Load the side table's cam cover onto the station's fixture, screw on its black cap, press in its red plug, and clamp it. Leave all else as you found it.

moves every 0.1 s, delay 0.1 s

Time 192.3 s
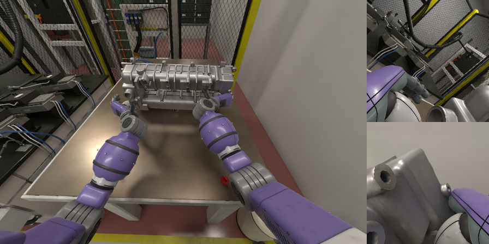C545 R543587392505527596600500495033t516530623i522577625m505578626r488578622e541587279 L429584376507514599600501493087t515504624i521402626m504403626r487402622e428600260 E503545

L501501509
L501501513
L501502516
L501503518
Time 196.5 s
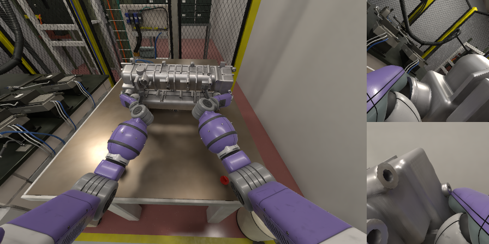C545 R543587392505528596600501495033t516531623i522578625m505579625r488579622e540587279 L431587395506514599600502494057t515486624i520414626m504414625r487414621e435593275 E503545

R483500501 L515500501
R482500501r500493499 L516500501
Lm500521496r500507500
R482499501 L516499501
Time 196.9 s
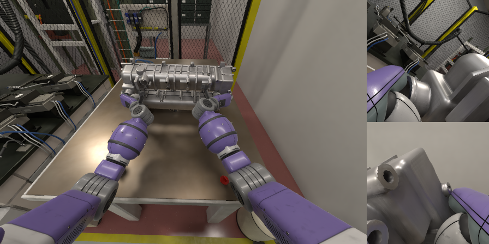C545 R542587392504528596600501496033t516532623i522580625m505580626r488580622e540587279 L431587395506514599600501494058t515485624i521412625m504412626r487412622e435593275 E503545

R482497500 L516498500
R482495500498501500500 L516496500
R482493500 L516494499
R482490499 L516491499r501507500
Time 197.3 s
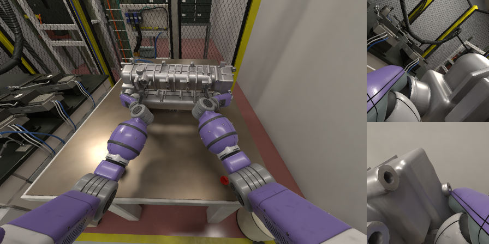C545 R542587392504528596600502496033t516533623i522580625m505581626r488581622e540587278 L431586394506515599600501493058t515484624i521412625m504411626r487411622e435593275 E503545

R482487499 L516488499
R483485498 L516486498
R482482498 L516484497
R483481497t506537480r500493499 L516483496
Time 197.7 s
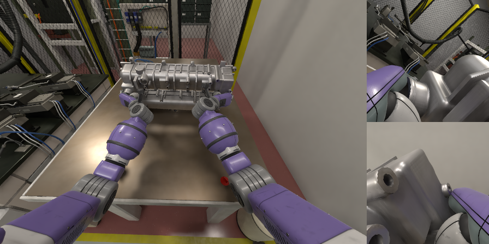C545 R542586391504528596600503496033t514533623i521580625m504581626r488581622e540587277 L431585393506516599600500494058t512484624i520412625m502411626r487410622e435593273 E503545

R483480497 L517482496
R483481497 L517483497
R482481498 L517484497
R482483498 L517485498
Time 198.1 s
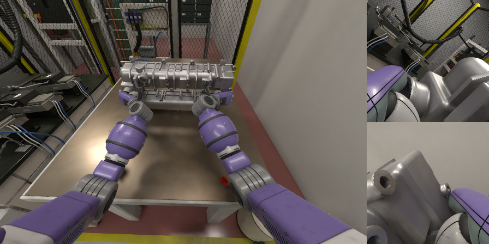C545 R542585390504531595600503495033t512533623i520580625m503581626r487582622e540587277 L431583393506517598600499494058t510483624i519411625m502411626r487410622e435593273 E503545

Lr501507500
L518486498
hold
R483484498
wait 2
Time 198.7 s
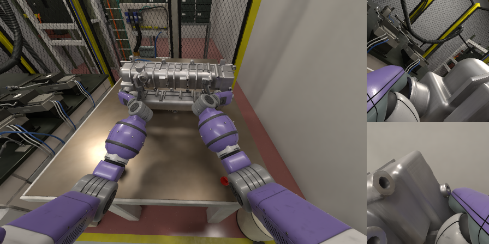C545 R542584390503531595600503495033t512533623i520581625m503581626r487582622e540587277 L431583392506517598600499494058t509483624i519411625m502411626r487410622e435593273 E503545

hold
R483484498
R483483497500500498500 L518486497502501502500
R484482496499500498500 L518485496501501502500
R484481495498500498500 L518483495500501502500
R484480493497500497500 L518482494499501502500
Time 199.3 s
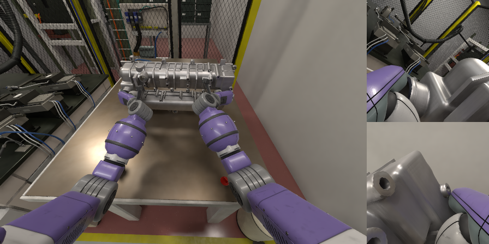C545 R542584389503534594600504495033t512533623i520581625m503581626r487582622e539587277 L432583392506520598600500494058t509483624i519411625m502411626r487410622e435593273 E503545

R484478493496500498500 L519480493497501502500
R485477492494501498500 L519478493496501502500
R485476492493500498500 L519476493495501502500
R486475492493500498500 L519475493495501502500
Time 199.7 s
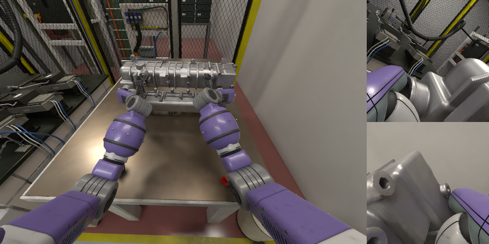C545 R543582387503543590600504494033t512533623i520581625m503581626r487582622e539587278 L432580390506529595600499493058t509483624i519411625m502411626r487410622e435593274 E503545

R486475493492500498500 L519476494494501503500
R486476494492500498500 L519477495494501503500
R486477495492500498500 L519478495494501502500
R486478495493500498500 L519479495495501502500
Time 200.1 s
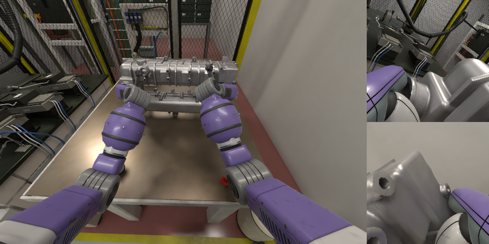C545 R544579385503555583600504494033t512533623i520581625m503582626r487582622e538584280 L433577388506542590600499493058t509483624i519411625m502410626r487410622e437591277 E503545

R486480495493500497500 L519480496494502503500
R486480495492500497500 L519481497494502503500
R487481496492500498500 L519482497494501502500
R487482496492500498500 L519483497494501502500
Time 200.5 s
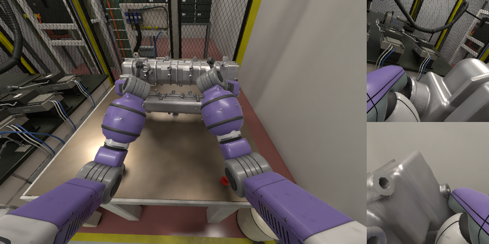C545 R545578383502566575600504493033t512534623i520581625m503582626r487582622e536581283 L434575387507554584600499493058t510483624i519411625m502410626r487410622e438588281 E503545

R487483496492500498500 L519483498494501503500
R487482497492500497500 L519484498494502503500
R487483497492500497500 L519484498494502502500
R487483497493500497500 L518485498494501502500
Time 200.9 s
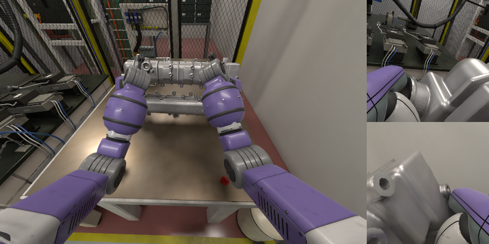C545 R546578382502576565600504493033t513534623i520581625m503582626r487583622e535576286 L435575387506565575600499492058t510483624i519411625m502410626r487409622e440584285 E503545

R487485497493499497500 L518485499495501503500
R487484497494499497500 L518486498496502503500r500507500
R487484497495500497500 L518486498497502502500
R486484497496500497500 L517486498498501502500
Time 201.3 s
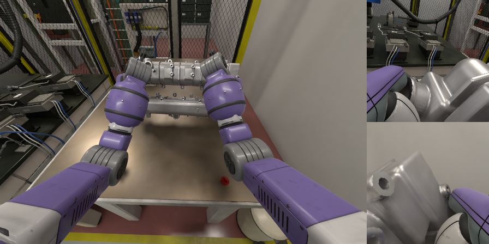C545 R547578381501583556600504492033t513534623i520581625m503582626r487583622e535572289 L436575386506574567600499492058t510483624i519410625m502410626r487409622e442580289 E503545

L516485498499501503500
R485484498499499497500
L516486497
hold
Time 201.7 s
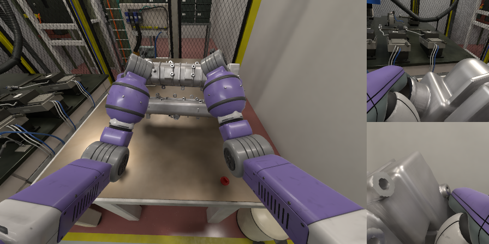C545 R547579381500586552600505492033t513534623i520581625m504582626r487583622e535570290 L437575386506577564600499492058t510482624i519410625m502410626r487409622e443578291 E503545

Rr501493499
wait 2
R486484498 L516486498503502502500
R487484498500499496500 L516486498502502502500
R487484498498499497500 L517486498500501502500
R488484498497500497500 L519486498499501503500
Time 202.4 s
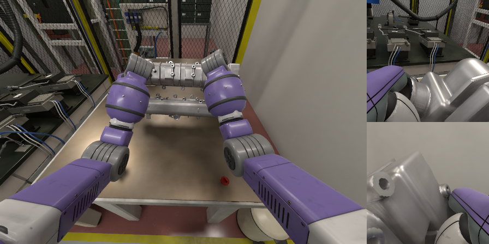C545 R547579381500586551600504492033t513534623i520582625m504582626r488583622e535570291 L437575386506578563600498492058t510482624i519410625m502410626r487409622e443578291 E503545

R490485497496500497500 L520486498498502503500
R490485497495499497500 L521487498497502502500
R491486496494499497500 L521488499495502503500
R491487496492500497500 L522488499494502503500
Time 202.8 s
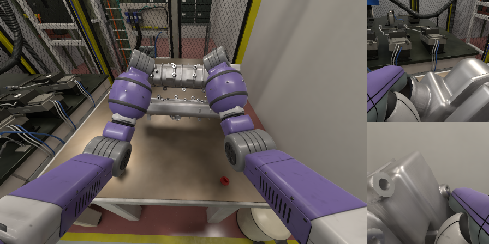C545 R549580380499590543600505491033t514534623i520582625m504583626r488583622e535567292 L439576386506582556600498492058t510482624i519410625m502409626r487409622e445575293 E503545

R492488496491500497500 L523489499493502503500
R493488497491499497500 L523489499493502503500
R493490496491499497500 L523490498493502503500
R493491496491499497500 L523492497493502503500
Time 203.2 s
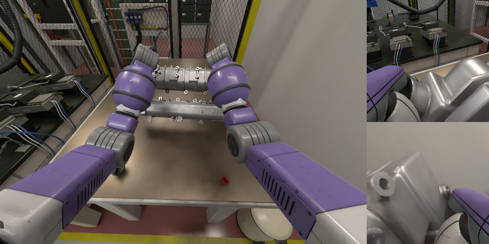C545 R551582379498595530599505490033t514534623i520582625m504583626r488583622e536562295 L442577387505590544600498491058t511482624i520410625m502409626r487409622e448569296 E503545

R493494495491499497500 L522495497493502503500
R492495495492499497500 L522496498494502503500
R492496495493500497500 L521498497495502503500
R492496495493500497500 L521498497495502502500
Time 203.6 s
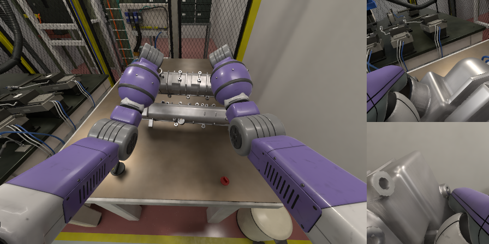C545 R554586376497598517599505489033t514535623i521582625m504583626r488583622e537557297 L444582386504595532600499490058t511482624i520410625m503409626r487409622e451564299 E503545

R492497495493499497500 L520498496495502502500
R492497494493499497500 L521497495495502503500
R491497494494499497500 L520497494496502503500
R489498495496499497500 L517499494498501502500
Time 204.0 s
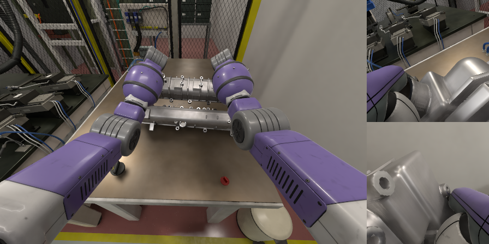C545 R556591374496600507599505488033t515535623i521582625m504583626r488583622e538554298 L447586385504598521599499490058t512482624i520410625m503409626r487409622e453561300 E503545

R487501495498498497500 L515501494500501502500
R486504494498499497500 L515504494500501502500
R486505493498499497500 L515505494500501502500
R486503493498499498500 L515504494501501502500
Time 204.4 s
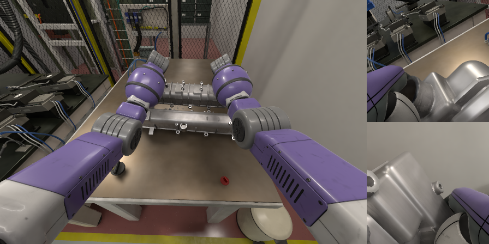C545 R556596373497600502599504488033t515536622i521583626m504584626r488584622e538553299 L447591383503599515599498489058t512482624i521410625m502410626r487409622e454561300 E503545

R486502492498499498500r500493499 L515503493502501502500
R487500493499499498500 L514500494502501502500
R488498494500500499500m500477494r500493499 L514497495501501501500
R487498494499500499500 L514499494500501500500m502526495r500508500
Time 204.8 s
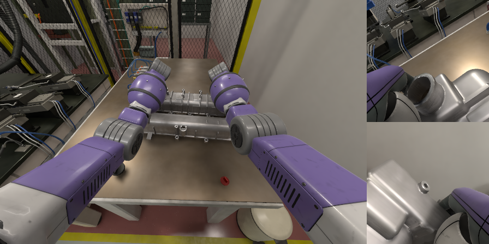C545 R556602369498600497599502489033t516538622i521585626m504586627r488586621e538557297 L448597381501599513599500490058t513480624i521408625m502408627r487407621e455564299 E503545

R487501493 L514501494500501500500
R487502494499499500500 L515502494500501500500
R487500495499499500500 L515500495500502500500
R487499496 L515498496
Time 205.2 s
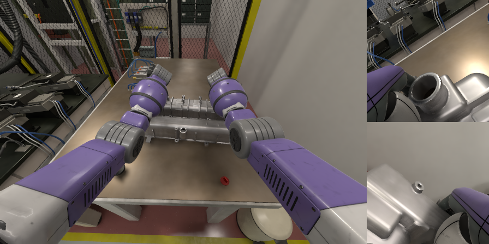C545 R555608366498600493599502489033t516539622i521586626m504587627r488587621e537559296 L448603379501600509599500490058t514479624i522407625m503407626r487406621e455566298 E503545

R487498497500500500500 L515496497501501500500
R487500497t504530483r500492500 L515496497
R486501497500500501500 L515498497500501500500
R486503497 L515499497
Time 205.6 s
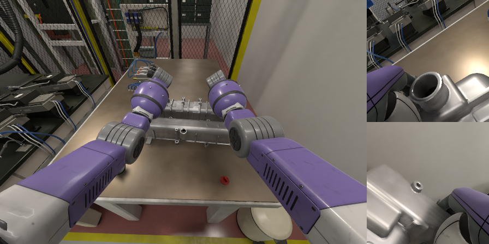C545 R555609366499600492599500489032t517539621i521587626m504587627r488588621e537559297 L448605379500600508599501489057t515479624i522407625m503406626r488406621e456566298 E503545

L515500497
R486503498499500502500
R485503498 L516499497
R485503498500500502500
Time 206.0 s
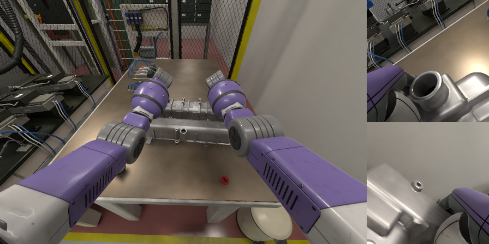C545 R555609367499600492599500489032t517540621i522587626m504587627r488588621e537558297 L448605379500600508599501489057t515478624i523406625m504406626r488405621e456566299 E503545

hold
Lt504464486r500509501
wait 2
R486502497
R485499497 L516496498
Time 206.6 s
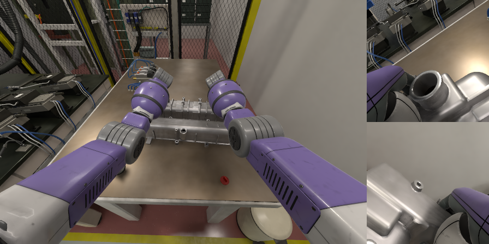C545 R555609366499600492599500489032t517540621i522587625m504587627r488588621e537558297 L448605378500600508599501489057t515478624i523405625m504405626r488405621e456566298 E503545

R485497498 L516494498
R486494498r499493500 L515492498
R486491497 L515489498
R486488498 L516486498
